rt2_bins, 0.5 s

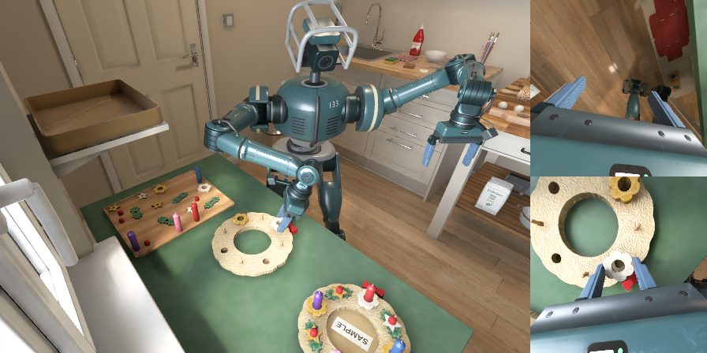R 468 -141 52, -2 -36 -93, -100 4 1, 49. L 408 349 237, 0 0 -100, 0 -100 0, 110. Base. Camera 1138 -190 705, -82 0 -58, 0 100 -1

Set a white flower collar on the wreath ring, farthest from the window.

0 127 127 115 128 128 126 160 128 128 128 128 128 128 0 128 128 128
